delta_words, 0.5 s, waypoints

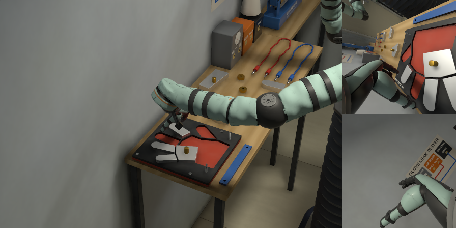R 293 614 1604, -90 -17 -41, -42 5 91, 81, tips 13 -10 103, 18 89 104, 3 89 105. L -12 1004 1276, -37 91 19, -69 -13 -71, 51, tips 13 4 105, 13 -83 106, 6 -36 62. Base. Camera 1096, -1 60 80, 100 2 0

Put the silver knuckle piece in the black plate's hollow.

R right 0 L right 44 up 9 away 41 tipnear 14 cw 39 tipleft 6 open 1t500500500i500500500m500500500 B500500500
